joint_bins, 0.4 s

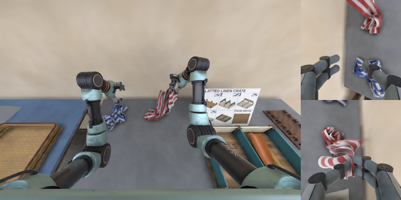R joints 42 -3 92 17 -113 8, 628 -145 287, 31 32 -90, 95 1 33, 0, tips 0 -7 143, 12 10 145, -12 9 145. L joints 27 -1 118 14 -112 5, 571 178 298, 51 -24 -82, -85 0 -53, 44, tips 0 31 146, 12 -30 147, -12 -30 147. Torso joints 752. Base. Head 0 48. Camera 131 0 732, 67 0 -74, 0 -100 0

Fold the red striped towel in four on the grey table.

149 123 121 148 142 132 0 128 128 128 128 128 128 128 128 128 128 128 128 128 128 128 90 128 128 128 128 128 128 128 128 128 128 128 128 128 128 128
